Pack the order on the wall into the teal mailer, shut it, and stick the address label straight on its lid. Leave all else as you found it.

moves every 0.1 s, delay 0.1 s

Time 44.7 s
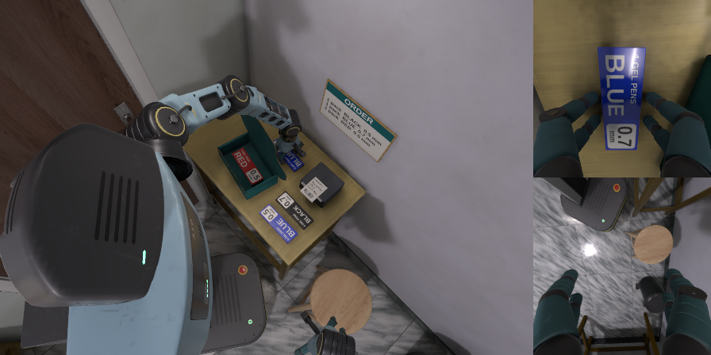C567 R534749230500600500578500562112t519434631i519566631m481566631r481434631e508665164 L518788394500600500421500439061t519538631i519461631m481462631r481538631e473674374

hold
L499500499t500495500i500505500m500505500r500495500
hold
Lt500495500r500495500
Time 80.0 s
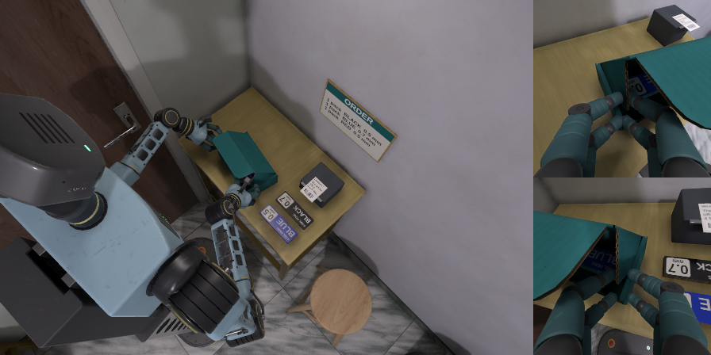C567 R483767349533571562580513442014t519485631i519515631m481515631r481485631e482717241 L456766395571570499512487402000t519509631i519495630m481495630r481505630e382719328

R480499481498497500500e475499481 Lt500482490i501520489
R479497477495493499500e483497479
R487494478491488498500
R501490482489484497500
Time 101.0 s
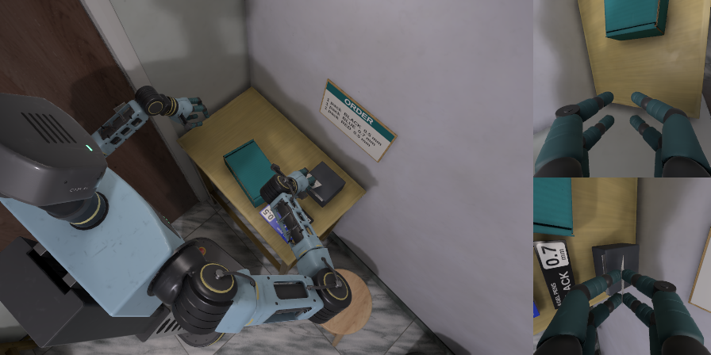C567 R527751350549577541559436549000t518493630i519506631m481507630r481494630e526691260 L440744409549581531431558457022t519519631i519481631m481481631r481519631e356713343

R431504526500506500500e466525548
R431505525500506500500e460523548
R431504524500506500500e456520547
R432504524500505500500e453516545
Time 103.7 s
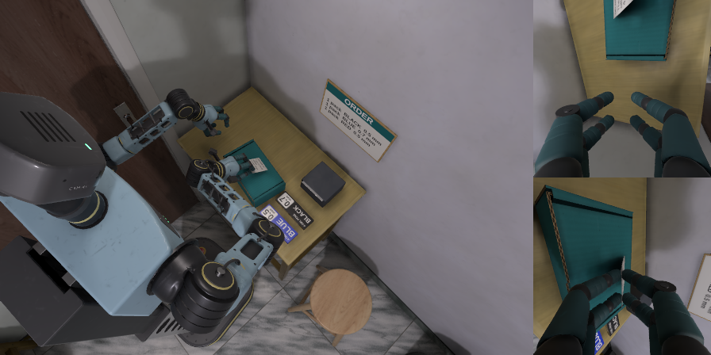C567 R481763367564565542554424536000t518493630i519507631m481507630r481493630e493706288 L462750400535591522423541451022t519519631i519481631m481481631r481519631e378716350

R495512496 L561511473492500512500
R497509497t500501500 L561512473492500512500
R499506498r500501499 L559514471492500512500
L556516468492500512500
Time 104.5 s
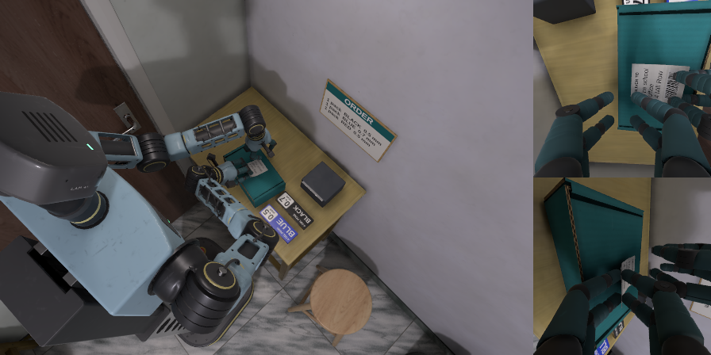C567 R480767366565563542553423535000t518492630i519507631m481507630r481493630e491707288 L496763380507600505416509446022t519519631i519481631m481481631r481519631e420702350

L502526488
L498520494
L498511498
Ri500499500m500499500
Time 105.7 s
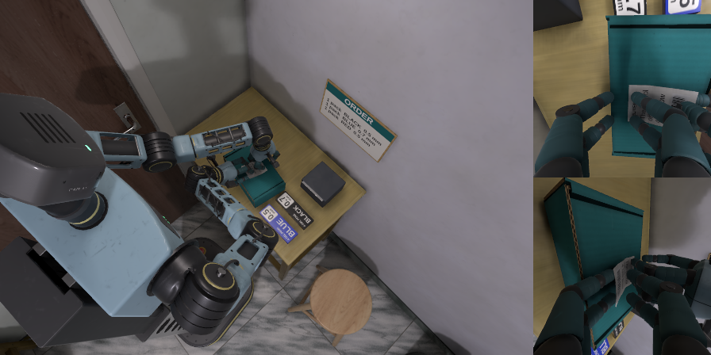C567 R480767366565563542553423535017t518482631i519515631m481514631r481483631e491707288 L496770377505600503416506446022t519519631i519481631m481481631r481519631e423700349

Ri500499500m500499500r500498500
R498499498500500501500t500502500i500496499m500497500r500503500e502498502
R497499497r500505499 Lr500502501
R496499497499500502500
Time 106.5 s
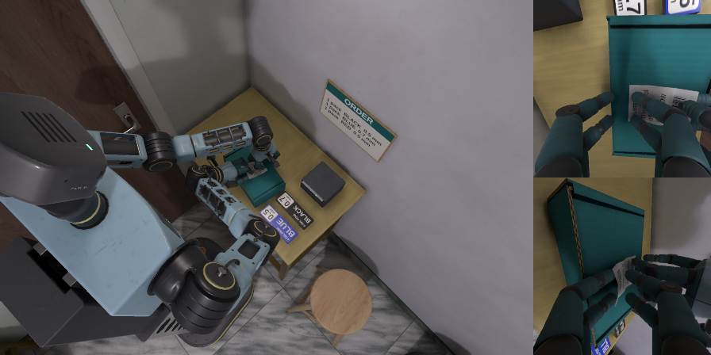C567 R480767365564565541555424536011t518484630i519511630m481512630r481485631e492706288 L496770377505600503416506446022t519520631i519481631m481481631r481519631e423700349

R494499497
R495499498498499502500t501500500i500506501m500504501r500498501
R497499498t500499500 Lt499500501
R498499498498500502500
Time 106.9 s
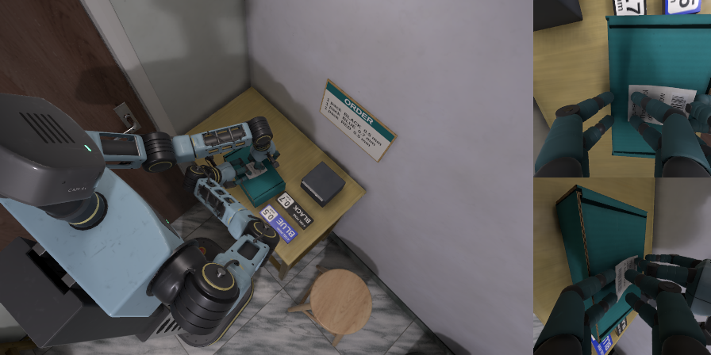C567 R478766365562567541556426537013t519484631i519514631m481514631r481485631e492706288 L496770377505600503416506446021t519519631i519481631m481481631r481519631e423700349

R497499497499500502500r500499500
R495499497498500503500i500501500 Lr500502501
R492498495497500505500m500501500
R489497493496500506500
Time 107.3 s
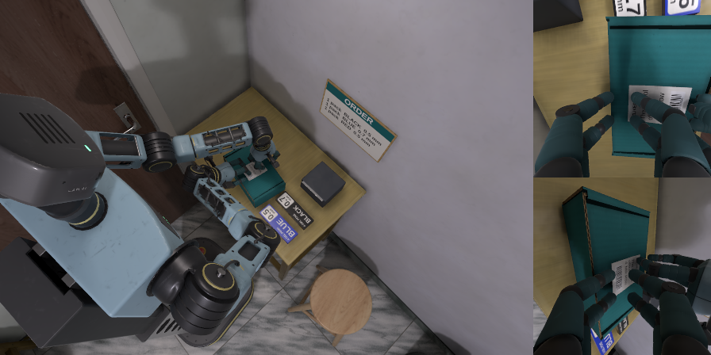C567 R476766364560570539558428539016t518484631i519516631m481515631r481484631e492707287 L496769377505600503416506446022t518519632i519481631m481481631r481519631e423700349

R491497494
R494498496
Lt501500500
hold
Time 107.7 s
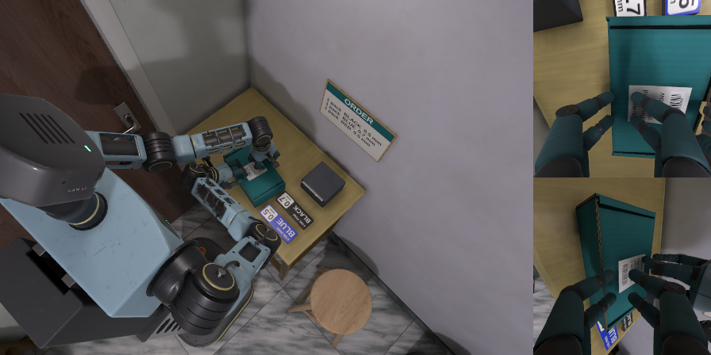C567 R474765362557573538561432540016t518484631i519516631m481516631r481484631e492707287 L496769377505600503416506446021t519519631i519481631m481481631r481519631e423700350

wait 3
R500500500
R500500501
hold
Lt500501500
hold
hold
R496497495 L499498499499500502500
R494494489t500497500i500503500m500503500r500497500 L498493498498500503500
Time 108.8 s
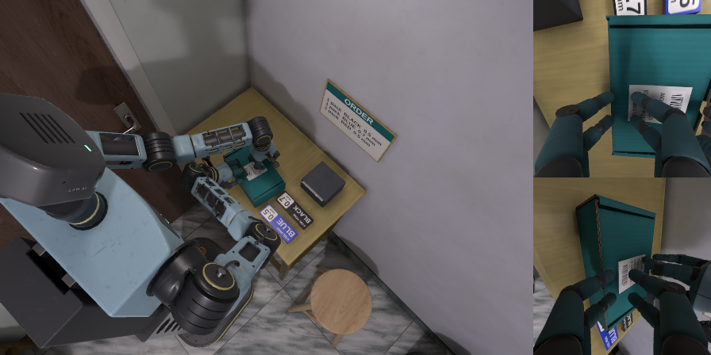C567 R474765362557573538561432540016t518484631i519516631m481516631r481484631e492707287 L496769377505600504416506446022t519519631i519481631m481481631r481519631e423700350

R497488477499500501500 L492491495498500503500
R505483465498500502500e525500480 L485491490t500499500r500500499
R517480457498500504500e537497471 L477497484r500499499
R528479453497501504500e543494465 L474502482
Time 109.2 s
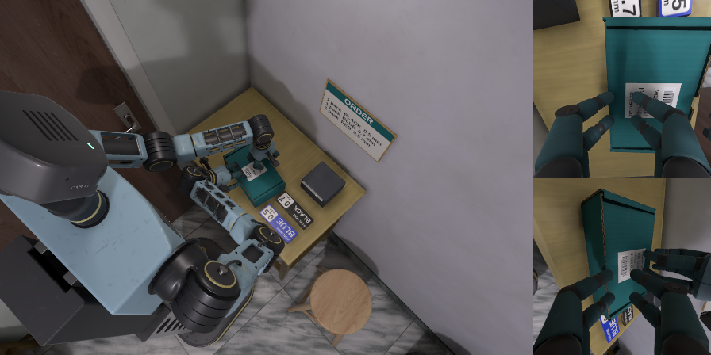C567 R474761355555575537562433541022t518481631i519519631m481518631r481481631e499707281 L494767376502600502416503446022t519519631i519481631m481481631r481520632e419703348

R535480453496501505500e545490460 L479508486
R538481453496501505500e543487457 L488512492
R538481455496501504500e540483456 L495510497
R535482457496501504500e535481457 L498506499
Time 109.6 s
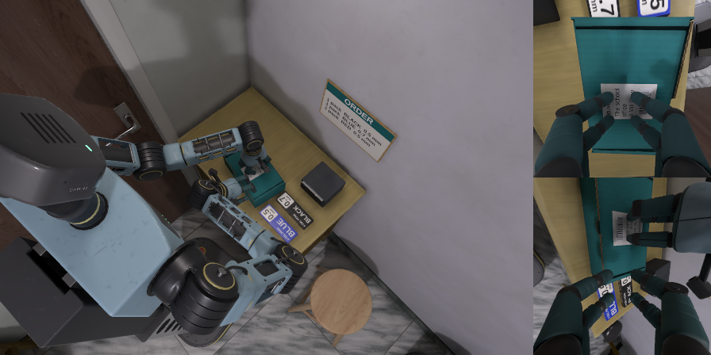C567 R484755339551579534566439543022t518481631i519519631m481519631r481481631e513704266 L488770371502600502416503446021t519519631i519481631m481481631r481519631e414708346

R528486465497501503500e527482465
R519490475 Li500499500
R511495487 L498498499t500501500
R504497495499500500500 L497493498i500499501
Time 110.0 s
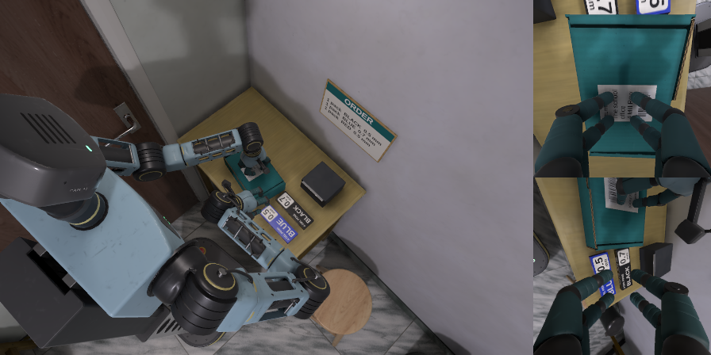C567 R493750328548582532569442545022t518481631i519519631m481519631r481481631e520699257 L488770371502600502416503446021t519518631i519481631m481481631r481519631e414708346

R501499498 L491492494m500500501
L485494491
L485503490i500501500
L489509494
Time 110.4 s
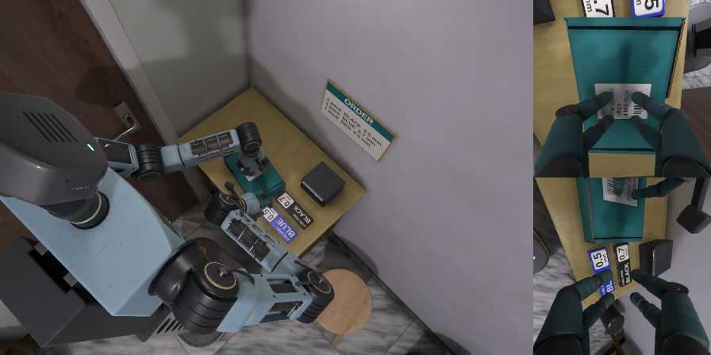C567 R494750328548582531569443545022t518481631i519519631m481519631r481481631e521698256 L485768370502600502416503446023t519520631i519480632m481481631r481519631e410710344

R499500500 L495509497
L498506499m500500499
hold
hold
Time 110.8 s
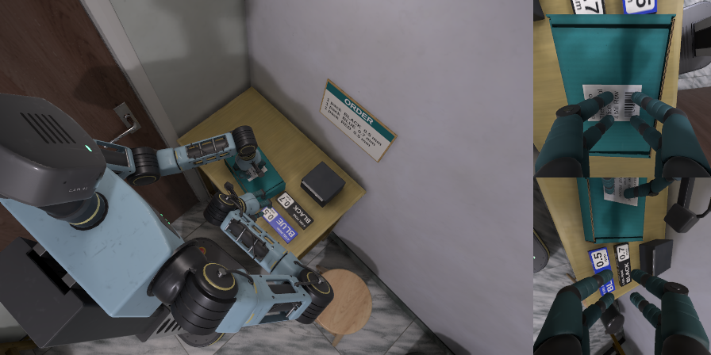C567 R494750327548582531569443545022t518481631i519519631m481519631r481481631e521698256 L483770369502600502416503446022t519520631i519481631m481481631r481519631e409711344

Lt500499500
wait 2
Rt500488500i500512500m500512500r500488500 L499496499
Rt500487500i500513500m500513500r500487500 L498489501t500506500i500493500m500494500r500506500
L493477510501500499500t500514500i500484500m500487500r500513500
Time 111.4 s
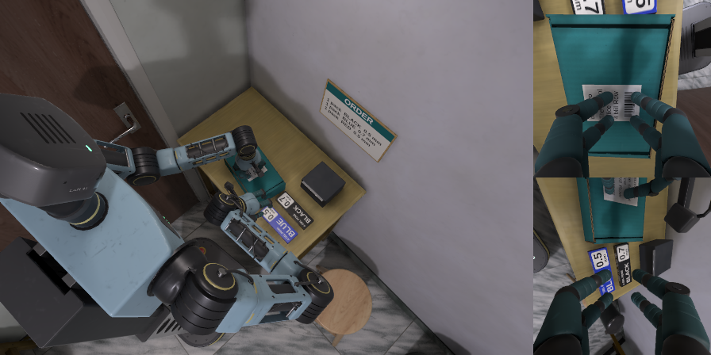C567 R494750328548582531569443545038t518472631i519526631m481526632r481474631e521698256 L483769369502600502416503446024t519520631i519480631m481480631r481520631e409711344

L486467521502500496500t500512500i500487500
L477465533504500494500i500492500
L472467542505500492500m500496500
L470470546506500492500
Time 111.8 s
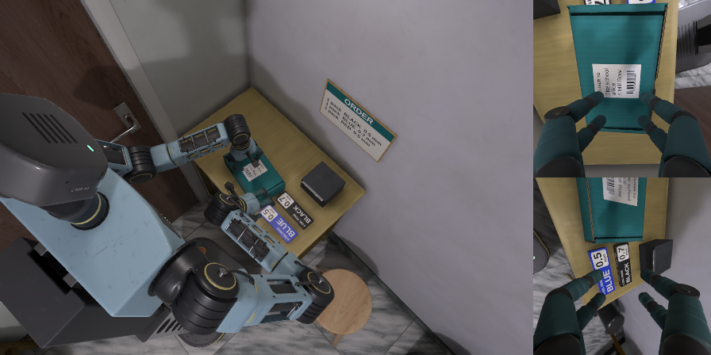C567 R494750327548582531569443545048t518468631i519532631m481532632r481468631e521698256 L478759377508600505416509446047t519532631i519468631m481469631r481531631e402713347

L471473545506500492500
L476478536505500494500
L483484525504500496500
L490491513
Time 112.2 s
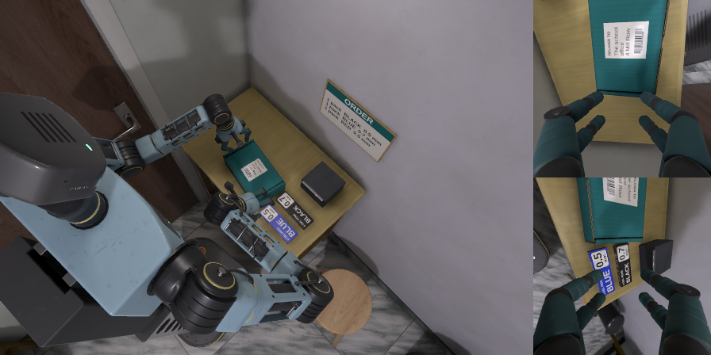C567 R494750328548582531569443545048t518468631i519532631m481532631r481468631e521698256 L470751391516598510418519447048t519532631i519468631m481468631r481532631e394714352

L496495506501500499500
hold
hold
hold
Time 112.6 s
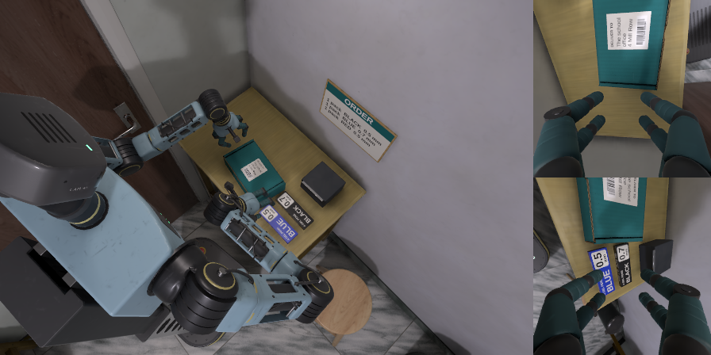C567 R494750328548582531569443545048t518468631i519532631m481532631r481468631e521698256 L469750392517598511418520447048t519532631i519468631m481468631r481532631e393714352

hold
L499500499
hold
R499499499 L498500498
L498499498
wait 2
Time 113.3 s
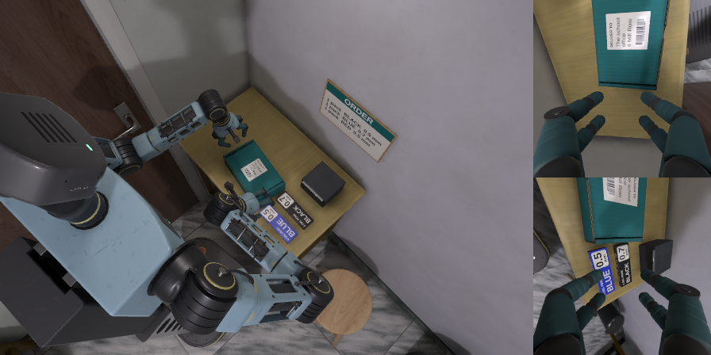C567 R494750328548582531569443545048t518468631i519532631m481532631r481468631e521698256 L469750392517598511418520447048t519532631i519468631m481468631r481532631e393714352

hold
hold
hold
hold
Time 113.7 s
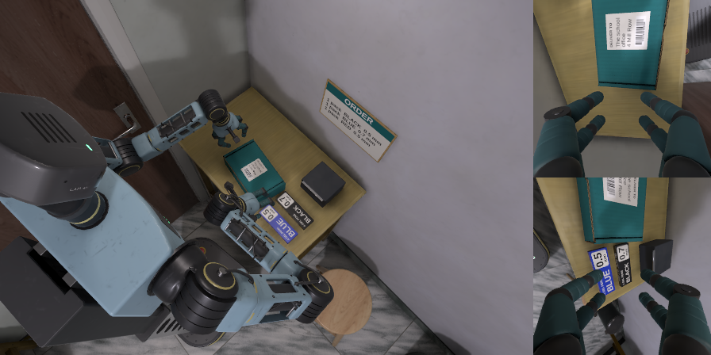C567 R494750328548582531569443545048t518468631i519532631m481532631r481468631e521698256 L469750392517598511418520447048t519532631i519468631m481468631r481532631e393714352

hold
hold
hold
hold
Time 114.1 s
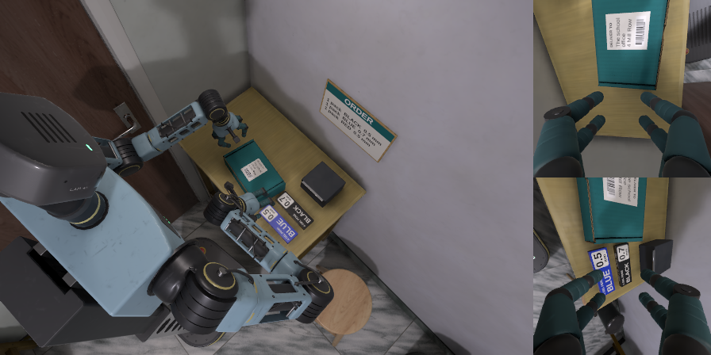C567 R494750328548582531569443545048t518468631i519532631m481532631r481468631e521698256 L469750392517598511418520447048t519532631i519468631m481468631r481532631e393714352

done
